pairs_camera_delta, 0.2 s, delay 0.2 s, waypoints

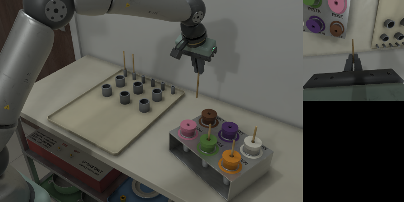R 149 -100 1005, 21 60 77, -82 -32 48, 5. Base. Camera 735, -2 -82 -57

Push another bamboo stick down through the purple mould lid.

position x=+50 y=+43 z=-80 rotation rx=-0.4 ry=+0.1 rz=-0.1 grip=-4 | base forward=+0 left=+1 turn_left=+0.0
